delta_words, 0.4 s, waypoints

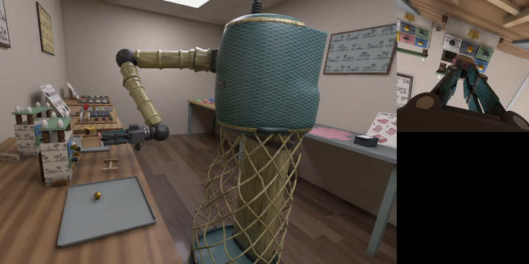R -370 266 839, -89 6 -46, 46 2 -89, 15. Base. Camera 394, 2 25 97, 100 -6 0

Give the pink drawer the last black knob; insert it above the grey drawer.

R left 14 down 1 near 23 tipnear 2 cw 3 tipleft 2 close 15 B500500500
